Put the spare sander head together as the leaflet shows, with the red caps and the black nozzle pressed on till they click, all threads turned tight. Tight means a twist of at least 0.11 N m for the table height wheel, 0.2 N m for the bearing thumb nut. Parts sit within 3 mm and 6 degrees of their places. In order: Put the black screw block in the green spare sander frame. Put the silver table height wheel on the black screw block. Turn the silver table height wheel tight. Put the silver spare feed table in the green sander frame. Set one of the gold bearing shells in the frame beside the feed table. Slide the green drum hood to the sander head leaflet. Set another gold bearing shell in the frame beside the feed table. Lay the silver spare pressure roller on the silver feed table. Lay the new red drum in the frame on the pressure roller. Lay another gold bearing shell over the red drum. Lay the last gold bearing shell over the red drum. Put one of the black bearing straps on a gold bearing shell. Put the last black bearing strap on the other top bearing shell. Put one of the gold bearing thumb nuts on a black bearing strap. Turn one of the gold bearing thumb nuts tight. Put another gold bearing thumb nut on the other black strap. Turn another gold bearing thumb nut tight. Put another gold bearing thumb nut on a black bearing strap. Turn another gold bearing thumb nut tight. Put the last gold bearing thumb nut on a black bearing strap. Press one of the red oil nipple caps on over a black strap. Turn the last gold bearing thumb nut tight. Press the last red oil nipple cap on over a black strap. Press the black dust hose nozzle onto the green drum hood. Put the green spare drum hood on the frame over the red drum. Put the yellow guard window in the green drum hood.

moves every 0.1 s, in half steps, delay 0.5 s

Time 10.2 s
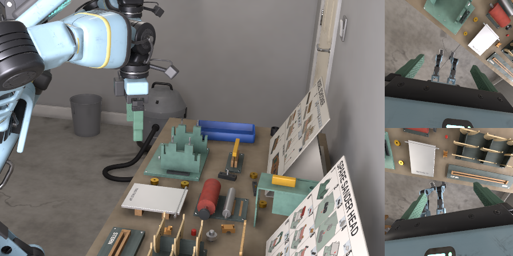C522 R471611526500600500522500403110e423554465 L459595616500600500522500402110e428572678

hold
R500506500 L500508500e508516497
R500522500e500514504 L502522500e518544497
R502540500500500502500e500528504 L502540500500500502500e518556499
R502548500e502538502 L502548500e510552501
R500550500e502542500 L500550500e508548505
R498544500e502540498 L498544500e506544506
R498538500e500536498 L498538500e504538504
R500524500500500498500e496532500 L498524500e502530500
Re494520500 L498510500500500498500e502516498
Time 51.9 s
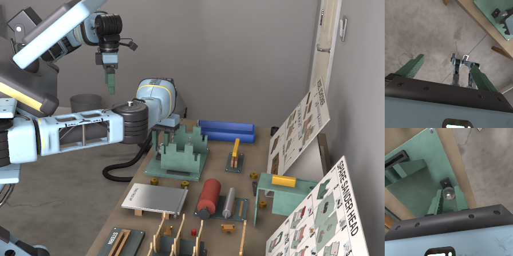C522 R482676637500600499409500541027e464621562 L435635669500600500522500403110e386606722

R502502500500618498500
R502502498500618498500e502496498
R502502498500618500500
R502502498498618500500
R502502498498618500500e498498500
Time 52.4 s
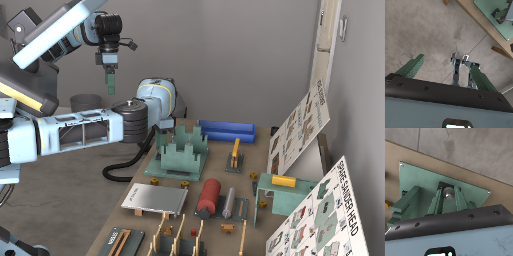C522 R481676637500600499497501600027e464621562 L434635669500600500522500403110e386606722

R502502496500616498500
R502502496498614498500
R502502496498614500500e498498502
R500502496498614500500
R500502496500614500500
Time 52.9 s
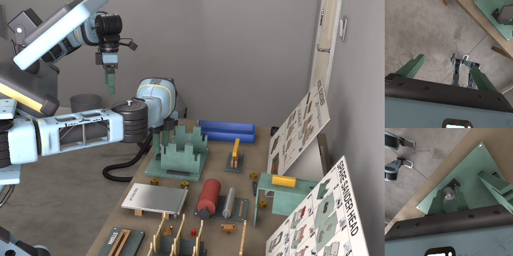C522 R481676637499600500582501557027e464620562 L435635669500600500522500403110e387606722

R500502496500612500500e504496496
R500502498498612500500
R500502498498614500500
R500502498500614500500e502498498
R500502498500614500500
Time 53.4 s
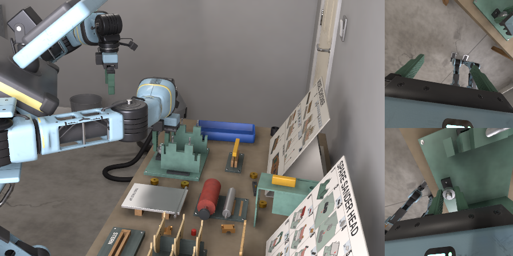C522 R482676637499600500589501455026e464621562 L435635669500600500522500402110e386606722

R500502498498614500500
R500502498498612500500e498494502
R500502498500612500500
R500502498498614500500
R500502498498614500500
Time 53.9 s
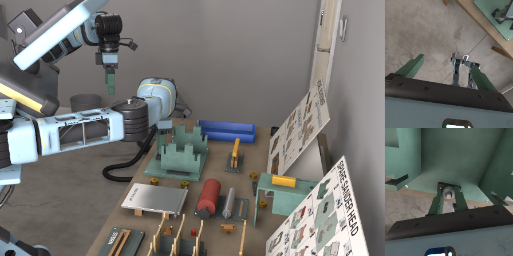C522 R482676637499600500504500400025e464620562 L435635669500600500522500403110e387607722

R500502498498612500500e498492500
R500502498498598500500
R500502498498556500500
hold
R500502496498502500500
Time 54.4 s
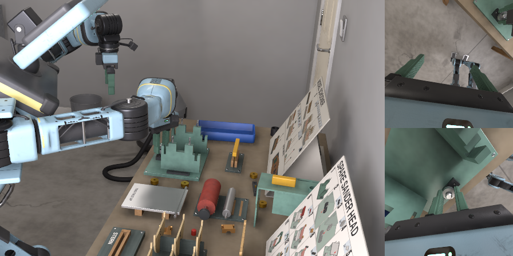C522 R482676637499600500415500448025e464620562 L435635669500600500522500403110e387606722

hold
R500502496498500500500
hold
R500500500500500500500
hold
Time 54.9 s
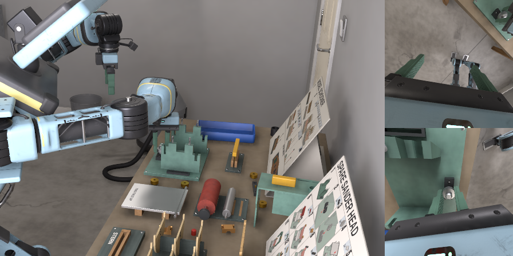C522 R482676637500600500400500492025e464618562 L435635669500600500522500403110e386606722

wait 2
R500500498500498500514
R500500498500498500510
R500500500500500500500
hold
R500500500500492500500
R500500500498454500500
R500502498498414500500
